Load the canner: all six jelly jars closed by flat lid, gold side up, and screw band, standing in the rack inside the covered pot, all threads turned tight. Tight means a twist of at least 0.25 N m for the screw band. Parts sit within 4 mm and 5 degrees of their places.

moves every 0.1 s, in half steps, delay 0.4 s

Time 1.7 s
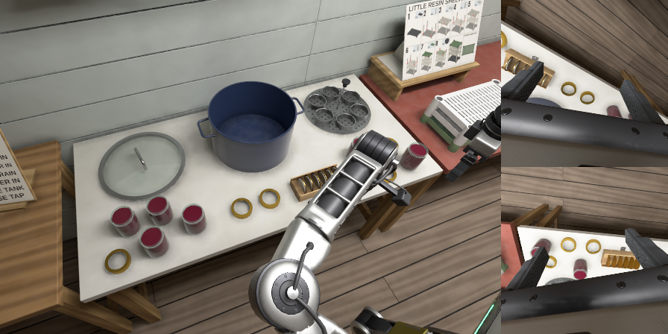C554 R634655360500600500423500436110e700613335 L553660332500600500424500436110e509612275

hold
R499500502499502502500
R495502511499510506500
R489504528497522512500e500522509
R483510545493536519500e499542517
R476516562491548524500e493552523
R469522576487558527500e486556529
R464530587483564527500e477562536
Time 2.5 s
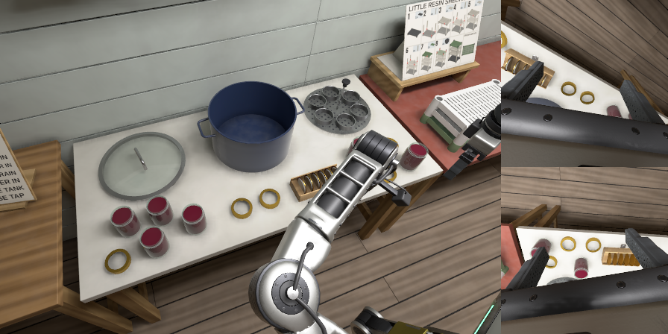C554 R633655362497600499420497440110e700613335 L553660332500600500424500436110e509612275

R457540592477568525500e468566540
R450548594475568521500e456558543 Le502496501
R442552592475566517500e445546547
R436552589475566511500e435536549
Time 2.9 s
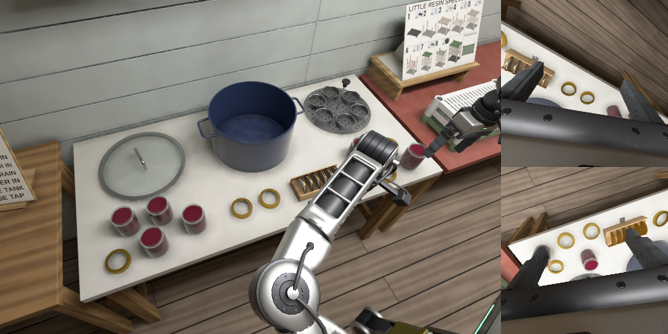C554 R628659376478597495406477476110e699624340 L553660332500600500423500436110e509612275

R437550579479558503500e437526541
R444542564485550500500e439518536
R450534554487542499500e444510529
R462524544492534498500e453502525
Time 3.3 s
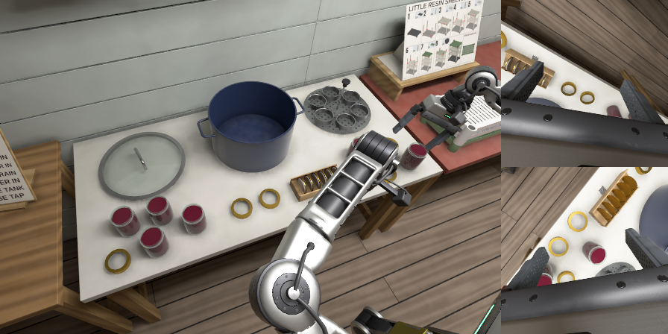C554 R614671398460591493413465535110e685639352 L553660332500600500424500436110e509612275

R472516531495524496500e470498512
R486508516499512497500
R495502506500504500500
hold
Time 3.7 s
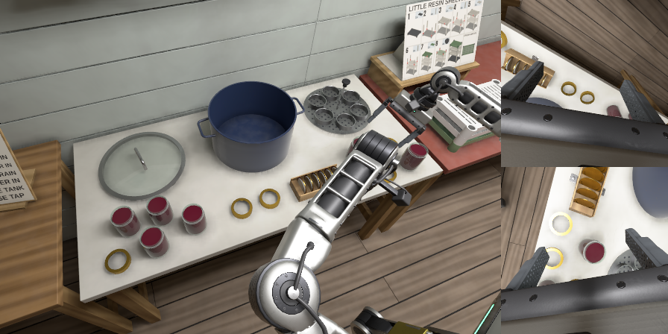C554 R605678410459591495427471562110e675641358 L553660332500600500423500436110e509612275

hold
B501500501
B507500509
B519500524
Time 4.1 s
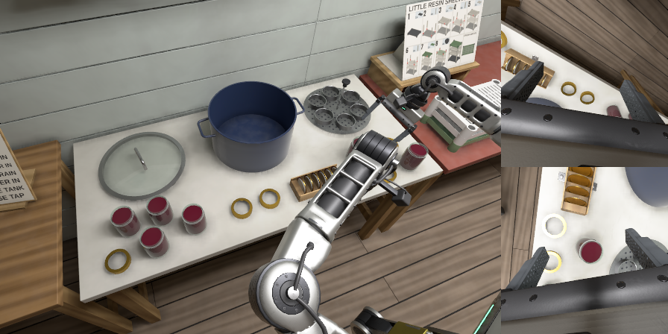C554 R602680413460592497433473569110e670641360 L553660332500600500423500436110e509612275

R495502502 B533501540
B544502553
R495502502 L496502500 B551503562
R496500498 L496500498 B553503567
B553503567
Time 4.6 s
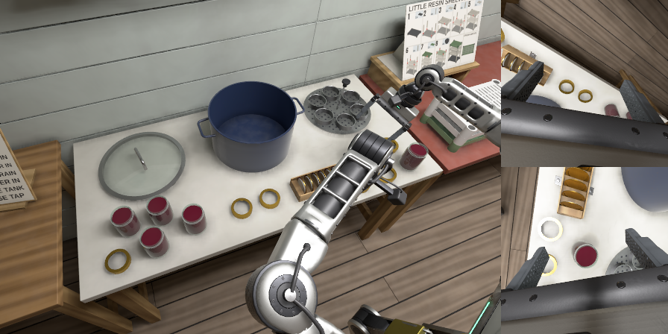C554 R595679415460591496431472566110e664641365 L549660332500600500426500433110e506612274

B549503561
B541503551
B529502537
R504496500 B516501521
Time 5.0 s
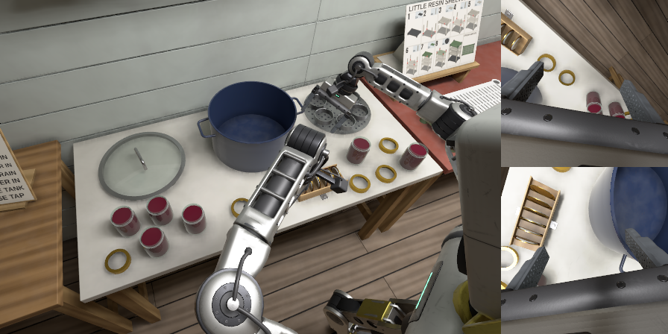C554 R542680426462592488418473551110e616641394 L514660335500600500441500419110e483612268

R508496502 L506498501 B505500504
R508498502 B503500490
B507499479
B512499468
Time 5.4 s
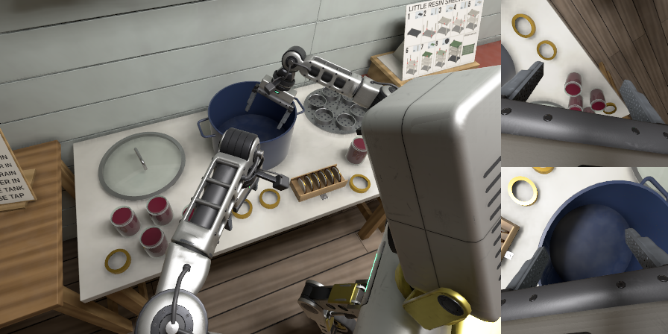C554 R506680426464592483412473538110e588641403 L491660333501600500453500412110e471612263

R499502502 L498502504 B517499458
B521499449
R502500501 B525499441
R501502503500502500500 B527499434
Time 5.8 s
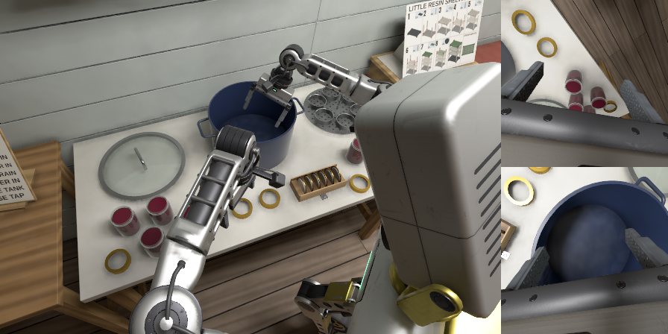C554 R511680430463592484414472542110e594641404 L492660337500600500449500414110e469612271

B529498428
L502500501 B530498425
B531498423
B531498422
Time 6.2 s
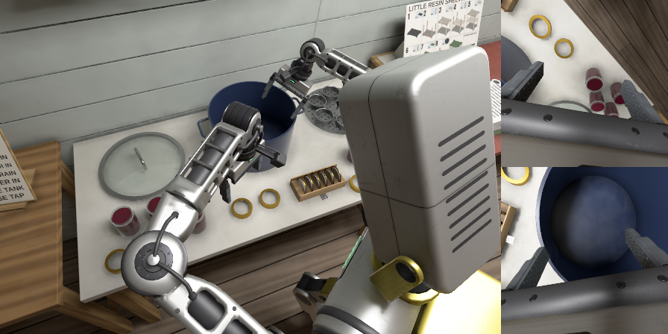C554 R529680443461592490422472556110e608641404 L495660355500600500436500423110e461612295

B530498424
B528498427
B527498432
B525498438
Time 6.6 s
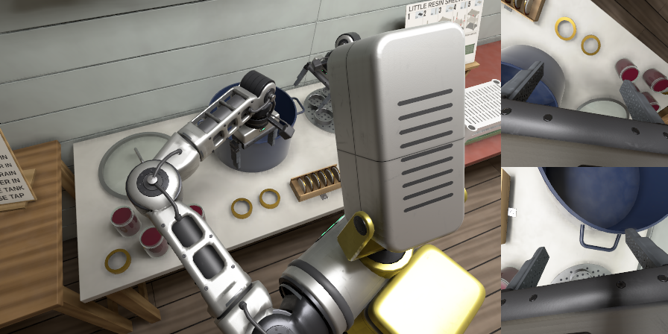C554 R558680457460592500437472573110e626641399 L505660379500600500420500440110e458612329

B522499445
B518499454
B514499465
R498500499 L498500499 B509500475
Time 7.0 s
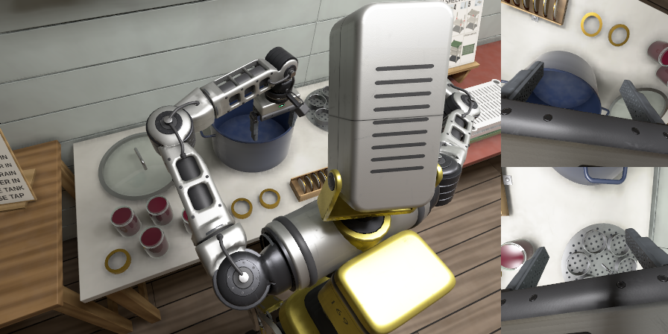C554 R588680463461592509454472585110e641641392 L519660398500600500409500459110e462612358

L498500499 B505500486
R496498500500498500500
hold
L498500499
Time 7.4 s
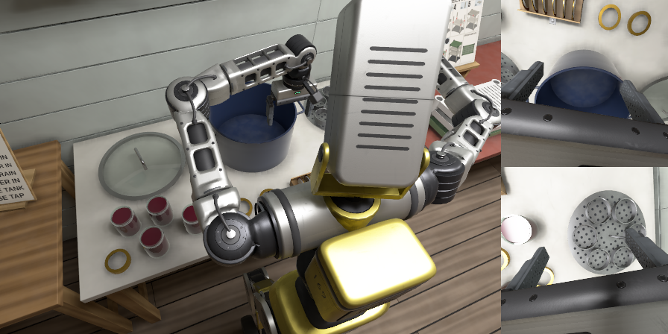C554 R605680463462592513465472589110e648641388 L529660407500600500405500470110e466612372

hold
hold
hold
R499500506499508502500 L495500496500494500500
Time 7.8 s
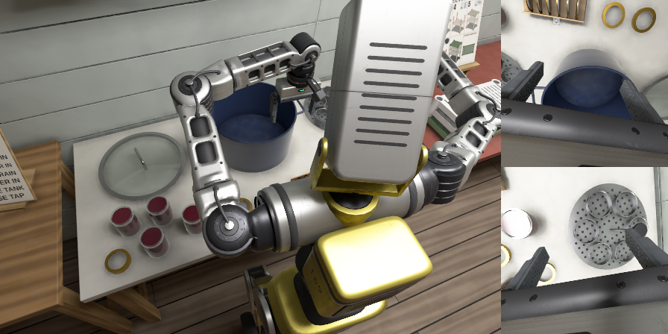C554 R608680463462591514466472590110e649641387 L530660409500600500404500472110e467612374

R496500514497520501500 L489502490500484500500
R492502532496544505500 L475514477500462500500
R488502550493570510460 L460530462500440500500
R486502562492590518460 L450556450500424500500
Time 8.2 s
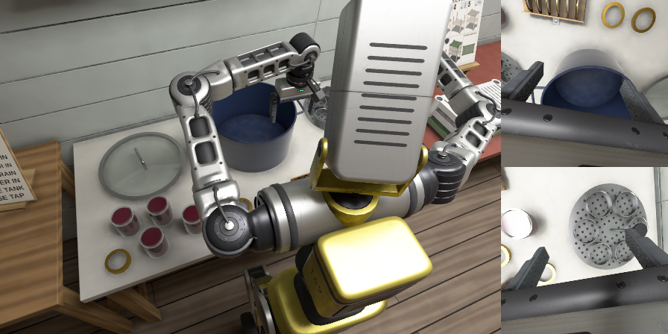C554 R608680464462591515469472591110e649641387 L530660408500600500404500471110e467612374

R485502570492600523460 L446582446500416500478
R485504575494604528489 L442598444500412500500
R484502572496602533500 L442602444498410499500
R486500562498586532500 L443604442498410499500e443540467
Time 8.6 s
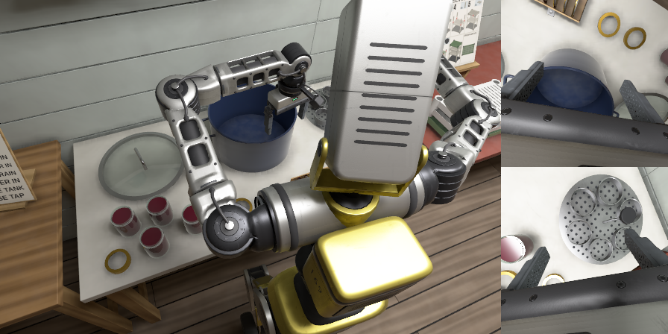C554 R605680473466590528517477596076e646642390 L522667401500600501424500435110e457613371

R490500550500568529500 L443604442500412500500e448540465
R495500531500542518500 L442604444500412500500e450546461
R499500513500520509500 L444604445500412500500
R500500504 L449594448500418500500
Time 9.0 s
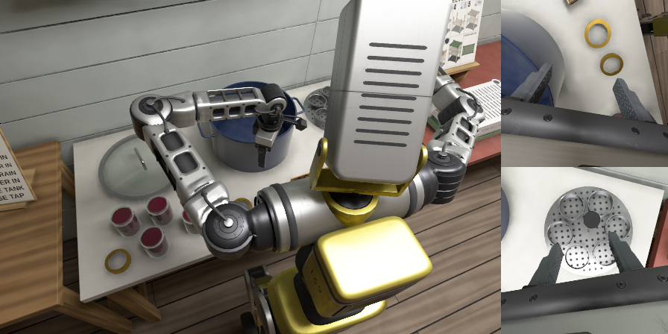C554 R603681487472585545575490565065e641644394 L511686390500600500473500404088e446620366

L457580456500430500500
L470554470500454500500
L485528484500476500500
L495510496499490502500
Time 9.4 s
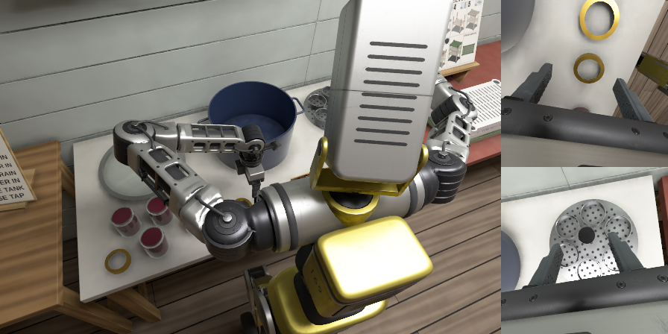C554 R601681493476582552591500542065e638644396 L499709378500600500538500407088e435630357

L498502499
L500500500500500500500
hold
hold
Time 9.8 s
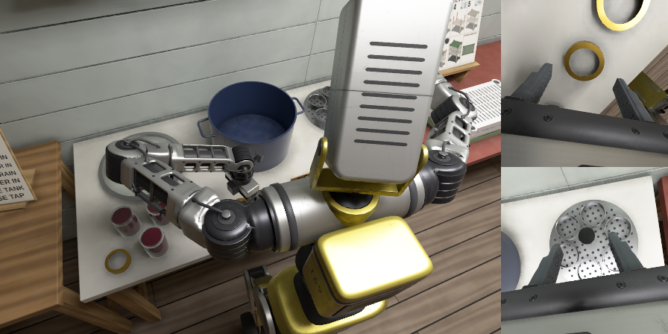C554 R602681493476582552591500542065e638644396 L493719372500600500564500423088e429639351

R499506502
R497518505
R494542513
R490564522502502501500
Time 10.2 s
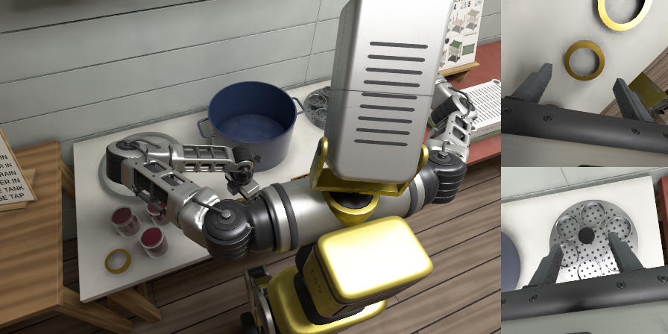C554 R601681493476582552591500542065e638645396 L493719372500600500564500423088e429639351

R486574526
R486572525
R492550518
R496526509
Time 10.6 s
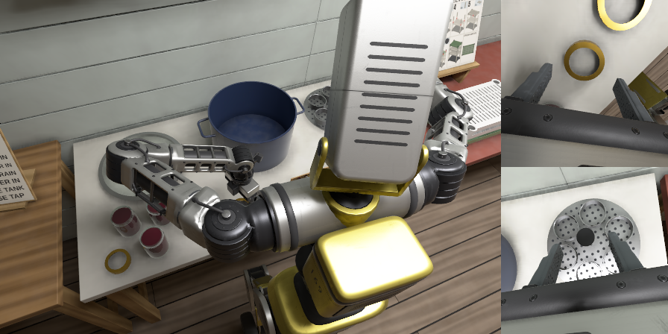C554 R601687495476582552591500542065e636646397 L493719372500600500564500423088e429639351

R499508502
hold
hold
R500500500500500500460
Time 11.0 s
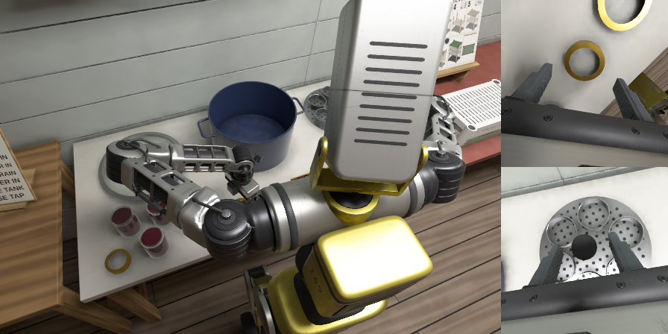C554 R598701499476582552591500542065e628652400 L493719372500600500564500423088e429639351

R499500502500500500460
R499500502500500500460
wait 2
R500500500500500500465
hold
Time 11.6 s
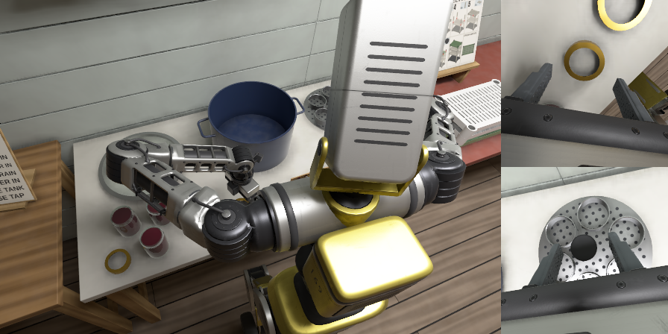C554 R598701499476582553591500542065e628652400 L493719372500600500564500423088e429639351

hold
R500494500 L500500500500492500500
R500484500 L500500500500480500500
R500460500 L500498500500454500500
R500434500 L500498500500428500500e499508497
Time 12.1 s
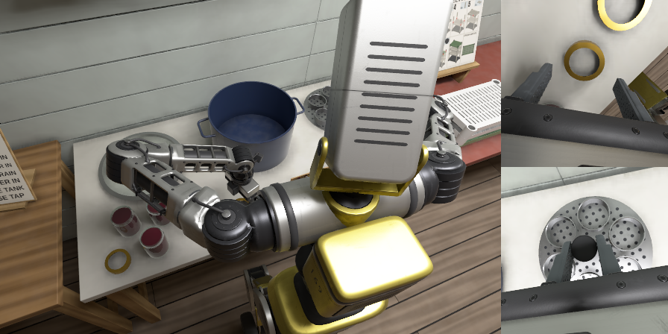C554 R598701500476582553591500542033e627652400 L493719372500600500564500423088e429639351

R501418498 L498500499500408500500
R498414499 L498500499500398500500
R498412499 L499500497500394500500
R495414497 L501500498500392500500e499518493
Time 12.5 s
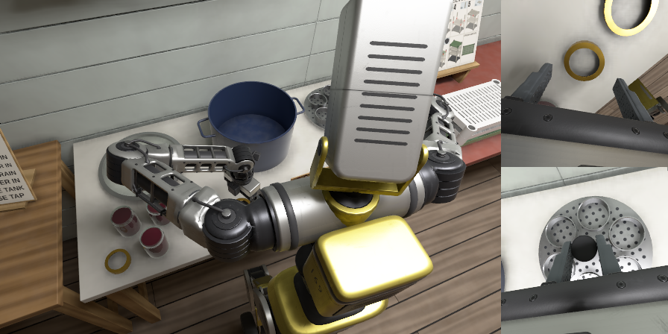C554 R598696500476582552591500542033e629649401 L493719373500600500581500442088e429640350

R483414490 L500500500500394500500
R465414481500504500500 L500500500500398500500
R445414472500506500500 L501502498500414500500
R428420464502506501500 L500500500500436500500e502510496
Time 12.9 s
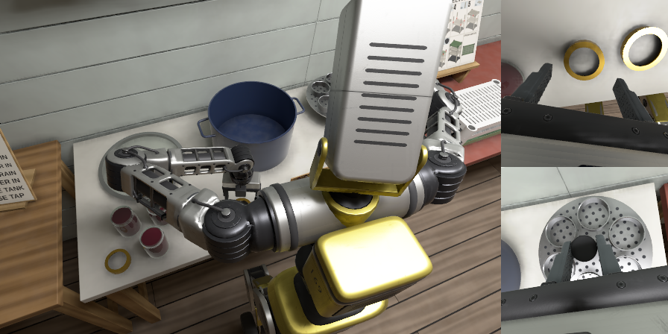C554 R598680499476582552591500542033e630644401 L493719372500600500600500505088e428644348

R425434463502506501500 L500500500500464500500
R425448463500506500500 L499500497500486500500
R423470462500506500500
R423488462500508500500 L500500500
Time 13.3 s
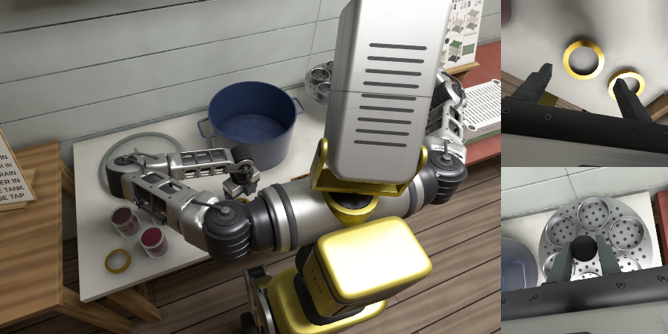C554 R591662496478582553592500539033e629637403 L493719372500600500570500571088e428648346

R425496463499508502500
R424496460501506503500
R424498460502506501500
R424498460500506500500
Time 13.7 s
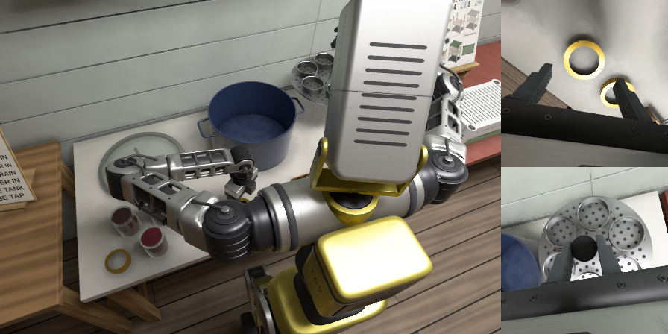C554 R572651487482582554594499533033e624633405 L493719372500600500557500582088e428648346

R426498461500506500500
R426498461500506500500
R425498463500506500500
R423496462499508502500
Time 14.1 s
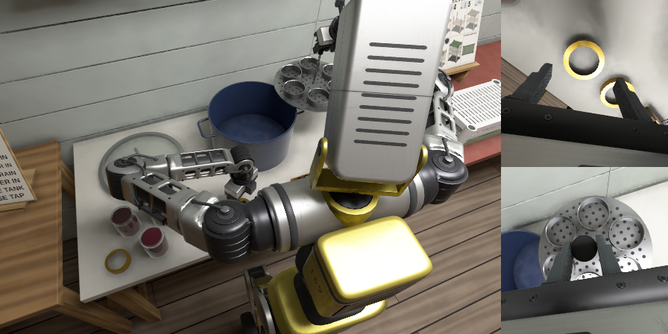C554 R558651479484582556596500528033e619633407 L493719372500600500557500582088e428648346

R424496460500508500500
R424496460500506500500
R426498461502506501500
R426498461502506501500
